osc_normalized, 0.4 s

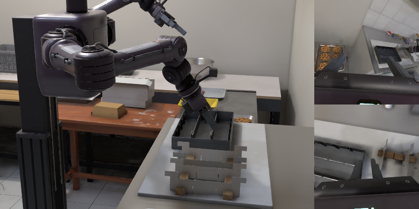R 528 -163 111, 54 14 -83, 25 -97 -1, 22. L 339 482 323, 73 -47 -50, -31 -87 38, 110. Base. Camera 561 -1433 554, -15 95 -29, 99 16 0

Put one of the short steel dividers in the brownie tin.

[-0.007, -0.253, -0.070, 0.000, 0.014, -0.417, 0.60, 0.000, 0.000, 0.000, 0.000, 0.000, 0.000, -1.00, 0.000, 0.000, 0.000]
